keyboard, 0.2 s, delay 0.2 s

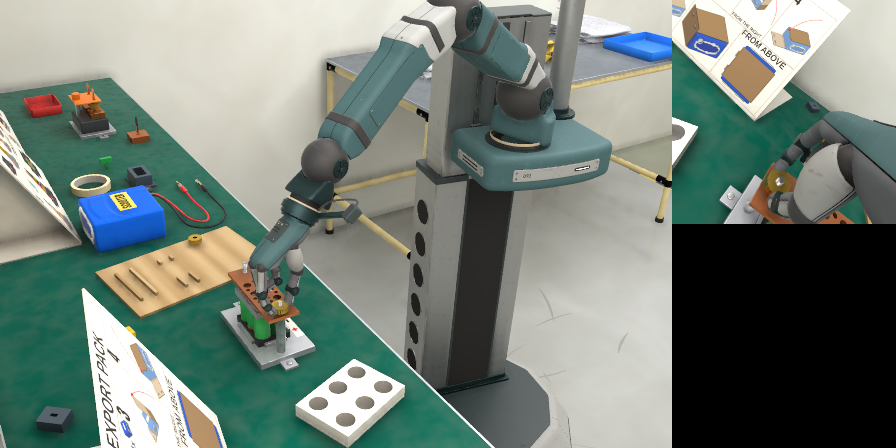R -82 670 963, 9 99 -14, -84 0 -54, 9, tips 8 30 123, 18 64 125, 7 45 63. Base. Camera 776, 0 48 88, 100 -1 0

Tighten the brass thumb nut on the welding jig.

> z5 thumb -3 -8 1 index 0 8 1
